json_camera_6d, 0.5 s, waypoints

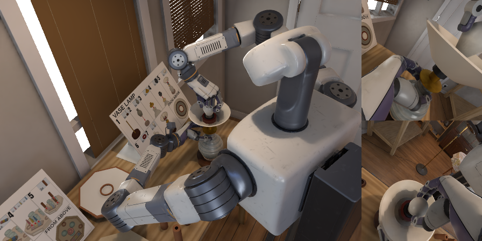R 106 -53 1181, 9 74 67, 90 23 -37, 39, tips 14 18 125, 24 72 125, 6 72 125, -10 41 66, -22 39 60. L 113 52 1278, 97 19 13, -3 68 -73, 36, tips 15 -20 124, 24 -69 126, 6 -73 126, -10 -43 56, -22 -42 51. Base. Camera 1066, -9 -73 -67
{"right": {"position": [0.106, -0.053, 1.181], "rotation": [0.426, -0.638, 0.641, 0.900, 0.227, -0.372], "gripper": 0.039, "thumb": [0.014, 0.018, 0.125], "index": [0.024, 0.072, 0.125], "middle": [0.006, 0.072, 0.125], "ring": [-0.010, 0.041, 0.066], "little": [-0.022, 0.039, 0.060]}, "left": {"position": [0.113, 0.052, 1.278], "rotation": [0.225, -0.709, -0.669, -0.032, 0.680, -0.732], "gripper": 0.036, "thumb": [0.015, -0.020, 0.124], "index": [0.024, -0.069, 0.126], "middle": [0.006, -0.073, 0.126], "ring": [-0.010, -0.043, 0.056], "little": [-0.022, -0.042, 0.051]}, "base": [0.000, 0.000, 0.000]}

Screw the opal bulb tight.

{"right": {"position": [0.105, -0.051, 1.181], "rotation": [0.981, -0.180, 0.079, 0.179, 0.653, -0.736], "gripper": 0.022, "thumb": [0.017, 0.044, 0.118], "index": [0.022, 0.061, 0.123], "middle": [0.005, 0.063, 0.122], "ring": [-0.010, 0.041, 0.061], "little": [-0.020, 0.039, 0.055]}, "left": {"position": [0.113, 0.052, 1.279], "rotation": [0.225, -0.712, -0.665, -0.031, 0.677, -0.736], "gripper": 0.021, "thumb": [0.019, -0.045, 0.117], "index": [0.022, -0.057, 0.122], "middle": [0.006, -0.059, 0.121], "ring": [-0.010, -0.043, 0.056], "little": [-0.021, -0.041, 0.051]}, "base": [0.000, 0.000, 0.000]}
